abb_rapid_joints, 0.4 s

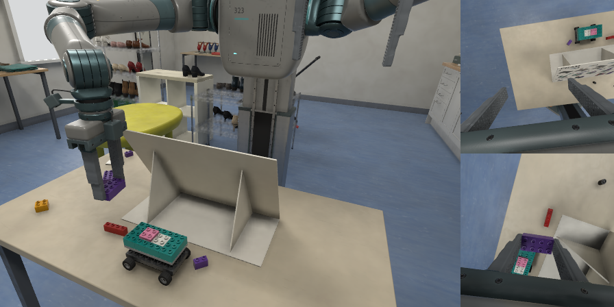R joints 85 28 -102 85 87 -76 -42, 665 -152 912, -1 0 -100, -98 -18 1, 63. L joints 114 50 -95 108 109 -98 58, 551 286 1216, 0 0 -100, 0 -100 0, 128. Torso joints 782. Base. Camera 1050 301 1249, -84 -34 -42, -39 92 3
T_ROB_R: MoveAbsJ [85.4,27.9,-102.0,85.4,87.1,-75.6,-42.2], vmax, fine, tool0;
T_ROB_R: g_MoveTo 62.6;
T_ROB_L: MoveAbsJ [114.2,50.5,-94.9,107.7,108.7,-98.4,57.9], vmax, fine, tool0;
T_ROB_L: g_MoveTo 128.0;
Set_torso [782.3];
Set_base [0.0,0.0,0.0];

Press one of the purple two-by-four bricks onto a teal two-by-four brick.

T_ROB_R: MoveAbsJ [82.7,12.7,-101.6,74.3,86.0,-75.4,-30.1], vmax, fine, tool0;
T_ROB_R: g_MoveTo 45.7;
T_ROB_L: MoveAbsJ [114.2,50.5,-94.9,107.6,108.8,-98.4,57.9], vmax, fine, tool0;
Set_base [0.0,0.1,0.0];
